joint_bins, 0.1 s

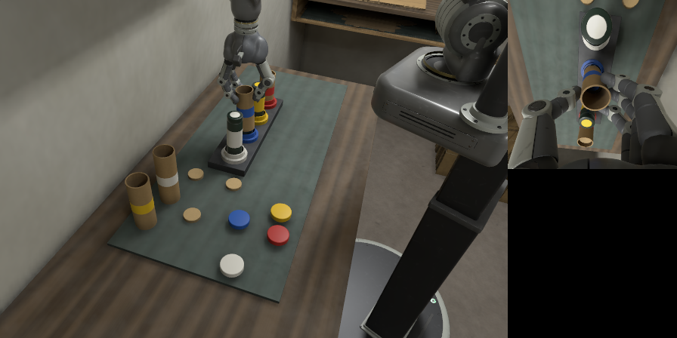R joints -32 32 -10 115 -2 41 -19, 496 190 182, -3 -2 -100, 90 43 -4, 43, tips 0 -30 175, 30 22 176, 0 37 179, -30 20 175. Torso joints 913. Base. Camera -109 875 720, 47 -58 -67, -75 -67 5

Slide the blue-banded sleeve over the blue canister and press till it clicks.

128 129 128 128 129 127 128 47 128 128 128 128 128 128 128 128 128 128 128 128 128 128 128 128
